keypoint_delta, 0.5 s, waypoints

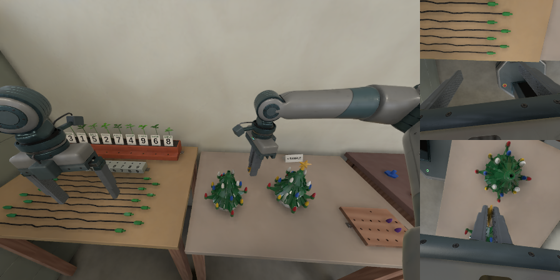R 162 404 369, 0 100 0, -14 0 99, 12. L -343 358 234, 0 100 0, 99 0 12, 128. Base. Camera 1372, 0 58 82, 100 0 0

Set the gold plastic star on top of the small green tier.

R415479524498501503498501494 L499500500501500500501501500 B500500500
